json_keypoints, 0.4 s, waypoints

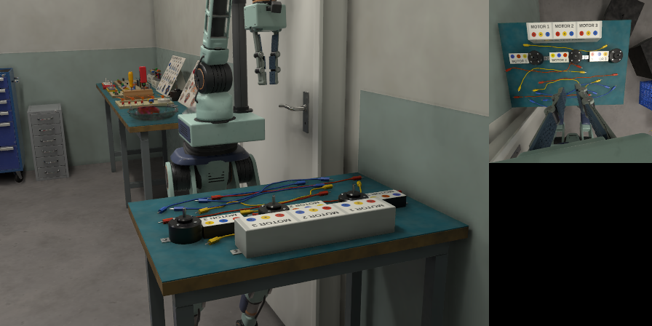R 517 19 1188, 11 -1 -99, 25 -97 4, 24. Base. Camera 1827 -480 1333, -92 30 -26, 32 95 -2
{"arm": {"points": [503.5, 19.7, 1307.6, 511.4, 40.0, 1187.5, 522.6, -2.6, 1189.1]}, "base": [0.0, 0.0, 0.000]}

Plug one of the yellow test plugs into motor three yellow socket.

{"arm": {"points": [503.5, 19.3, 1214.5, 511.6, 39.7, 1094.5, 522.8, -3.0, 1096.1]}, "base": [0.0, -0.2, 0.000]}
